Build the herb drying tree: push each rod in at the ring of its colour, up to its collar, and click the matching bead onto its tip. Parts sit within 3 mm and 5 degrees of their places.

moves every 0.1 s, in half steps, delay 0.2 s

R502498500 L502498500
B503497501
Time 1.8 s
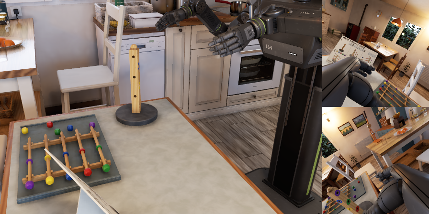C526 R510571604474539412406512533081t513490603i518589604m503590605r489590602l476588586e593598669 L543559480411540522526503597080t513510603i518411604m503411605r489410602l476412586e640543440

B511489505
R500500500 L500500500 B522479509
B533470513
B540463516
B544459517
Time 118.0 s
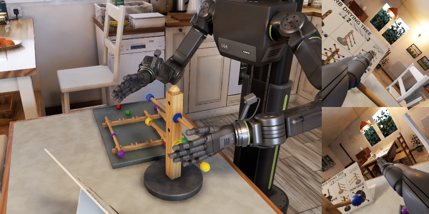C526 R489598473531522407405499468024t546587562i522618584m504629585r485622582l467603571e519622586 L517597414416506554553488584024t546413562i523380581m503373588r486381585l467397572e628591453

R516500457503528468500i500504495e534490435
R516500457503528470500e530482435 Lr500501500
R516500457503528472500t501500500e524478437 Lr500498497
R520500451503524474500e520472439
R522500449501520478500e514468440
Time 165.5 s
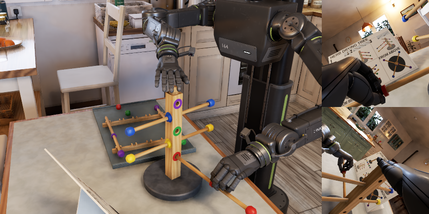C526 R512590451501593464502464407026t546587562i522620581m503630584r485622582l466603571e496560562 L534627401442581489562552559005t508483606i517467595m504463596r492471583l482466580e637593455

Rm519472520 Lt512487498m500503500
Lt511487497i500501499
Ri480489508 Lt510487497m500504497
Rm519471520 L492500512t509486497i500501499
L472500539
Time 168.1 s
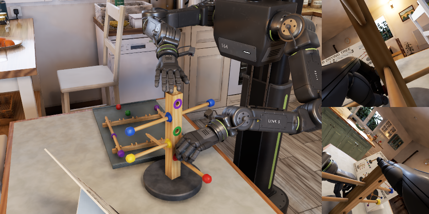C526 R511590451501593464502464407025t546587562i522621581m503629585r485622582l466603571e496560562 L515627428442580488560553560012t514490606i517467595m504463597r492471583l482466580e625616470

Lt496505499m500501499
Ri481489508m521474518 Lt497501500i500503498m500501499
hold
Li500502498
Ri481488508m521474518 Lm500501499
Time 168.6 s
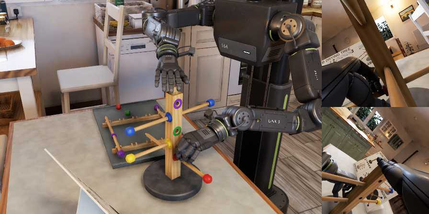C526 R511590451501593464502464407026t546587562i522621581m503630584r485622582l466603571e496560562 L515627428442580488560553560019t512497605i517467596m505464596r492471583l482466580e625616470

Li500501499
Lm500502499
hold
L502500500
L515496485i500501500
Ri481488509 L533488467
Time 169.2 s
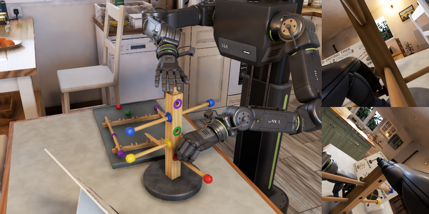C526 R511590451501593464502464407025t546587562i522621581m503630584r485622582l466603571e496560562 L515627428442580488560553560019t512497605i517467595m504463596r492471583l482466580e625616470

L548478458i500500501
L557470466
L566482497504504500500t500499500i500499500
Ri481487509m522474518 L573500531506506498500
L574528565510510498500
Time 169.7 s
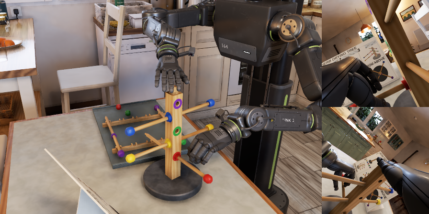C526 R511590451501593464502464407026t546587562i522621581m503630584r485622582l466603571e496560562 L525622422441580489560553560018t512497605i517467596m504465595r492471583l482466580e635610466

L571546587512512498500
L566556599512514500500
L564560605512514500500
L552558612510514498500
L537552620510516496500
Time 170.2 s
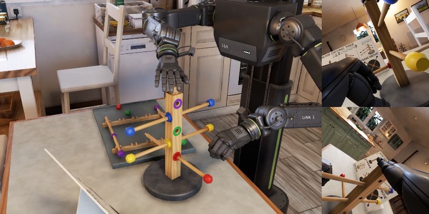C526 R511590451501593464502464407026t546587562i522621581m503630584r485622582l466603571e496560562 L541631440441581500565548559018t512496605i517467595m504465595r492471583l482466580e654608473

L511542625504518494500
L487532628500518492500
L461520629496518490500e471546537
L441510624494518488500
L425500617490516488500
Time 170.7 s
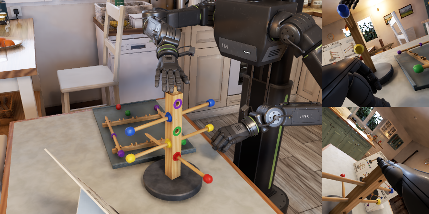C526 R511590451501593464502464407026t546587562i522621581m503630584r485622582l466603571e496560562 L543640466445583509574543551018t512496605i517467595m504465595r492471583l482466580e658615484

Ri482487509 L418494613488516488500
L410490607486516487500
L406486602486516487500
L400482598486516487500
Ri482487510 L404480592486514489500
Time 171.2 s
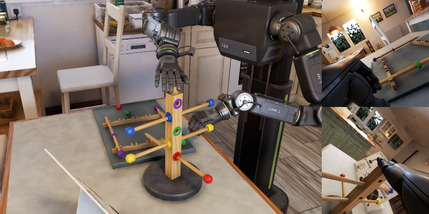C526 R511590451501593464502464407025t546587562i522621581m503630584r485622582l466603571e496560562 L525640491455589507583540538018t512496605i517467595m504465595r492471583l482466580e637628491

L434484564490510494500
L467492533
hold
L498500502500500500500
Ri482486510
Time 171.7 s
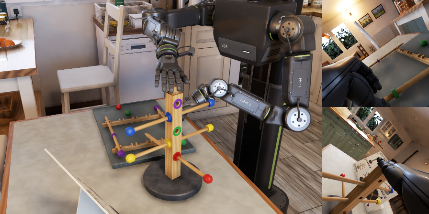C526 R511590451501593464502464407026t546587562i522621581m503630584r485622582l466603571e496560562 L513637503459591504588538530018t512496605i517467595m504465595r492471583l482466580e620632496

hold
L498504500
L492518498
L484532497
L482538499
L486534501
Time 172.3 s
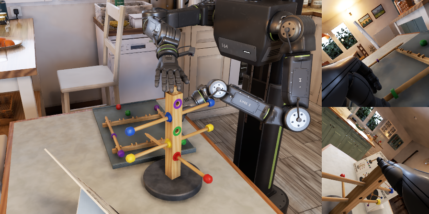C526 R511590451501593464502464407025t546587562i522621581m503630584r485622582l466603571e496560562 L511639503460591504588537530018t512496605i517467595m504465595r492471583l482466580e620632497

L494526504
Ri482486510 L500516504
L500508502
hold
L500502500
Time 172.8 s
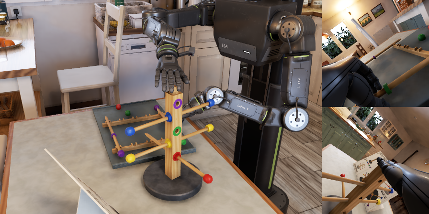C526 R511590451501593464502464407025t546587562i522621581m503630584r485622582l466603571e496560562 L510645503459591504588538530018t512496605i517467595m504465595r492471583l482466580e620633498

hold
Li500500501
Lt500489500
Lt499487500i500501500
Lt499488500m500501499
Lt500490500i500502499
Lt501491500i500502498
Lt501491499
